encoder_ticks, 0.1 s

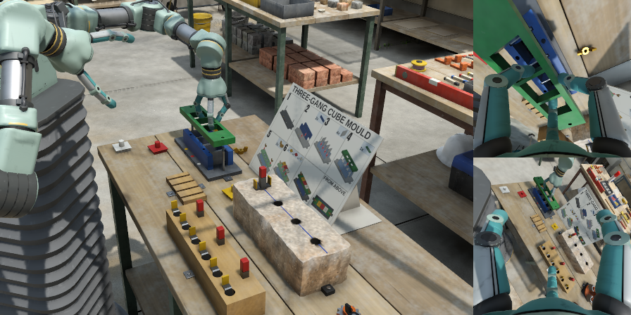R joints 69 35 -19 136 -114 110 -107, 359 -68 466, 19 79 -58, 97 -23 2, 142, tips 0 -82 147, 71 41 147, -71 41 147. L joints 77 69 -90 101 -125 95 44, 445 430 131, 0 0 -100, 76 65 0, 49, tips 0 18 144, 35 -19 146, -35 -19 146. Torso joints 455. Base. Camera 881 -1011 831, -21 85 -49, 97 24 0
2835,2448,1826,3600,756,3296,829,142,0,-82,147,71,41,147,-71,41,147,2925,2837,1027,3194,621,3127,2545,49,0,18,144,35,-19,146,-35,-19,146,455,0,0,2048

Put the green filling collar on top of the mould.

2835,2448,1827,3600,756,3296,829,142,0,-82,147,71,41,147,-71,41,147,2919,2839,1027,3192,618,3115,2543,34,0,7,139,-13,-6,120,13,-7,121,455,0,0,2048
